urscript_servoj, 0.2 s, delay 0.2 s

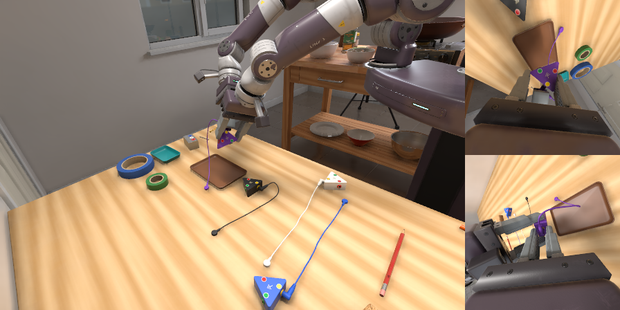R joints 1 48 21 63 -124 -52 -54, 607 -54 152, 18 65 -74, 33 -74 -58, 18. L joints -18 28 67 23 19 35 -81, 609 -30 136, 38 -32 -87, 92 14 36, 48. Torso joints 734. Camera 659 563 428, -8 -85 -52, -99 14 -7
servoj([0.0210, 0.8315, 0.3591, 1.1007, -2.1635, -0.9117, -0.9501]) # right
rq_move(207) # right
servoj([-0.3081, 0.4870, 1.1765, 0.3997, 0.3347, 0.6138, -1.4178]) # left
rq_move(126) # left
set_torso([0.734])

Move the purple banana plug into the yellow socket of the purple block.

servoj([0.0493, 0.7964, 0.3574, 1.1244, -2.1819, -0.9363, -0.9499]) # right
servoj([-0.3077, 0.4853, 1.1780, 0.4007, 0.3336, 0.6123, -1.4169]) # left
rq_move(153) # left
